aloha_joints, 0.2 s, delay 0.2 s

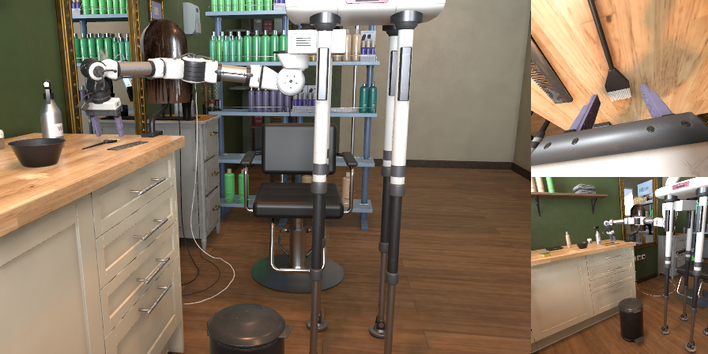R joints -8 98 -99 45 -89 104 -37, 832 283 942, -1 -31 -95, 100 -3 0, 72. Torso joints 630. Camera 52 1786 1153, 15 -96 -22, -99 -16 0
[-0.145, 1.705, -1.730, 0.789, -1.551, 1.808, -0.643, 0.65, 0.630]

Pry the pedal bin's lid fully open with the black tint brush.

[-0.147, 1.682, -1.739, 0.788, -1.559, 1.785, -0.637, 0.65, 0.630]
